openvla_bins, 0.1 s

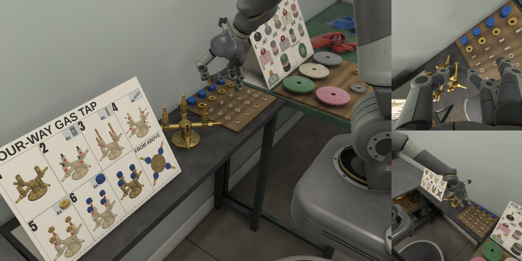R 45 -171 1109, -40 53 75, 90 6 43, 4, tips 0 -15 175, 30 97 176, 0 12 176, -30 95 176. Base. Camera 727, 0 -79 -61

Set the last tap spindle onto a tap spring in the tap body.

128 127 126 128 128 133 0 128 128 128 128 128 128 128 128 128 128 128 128 128 128 128
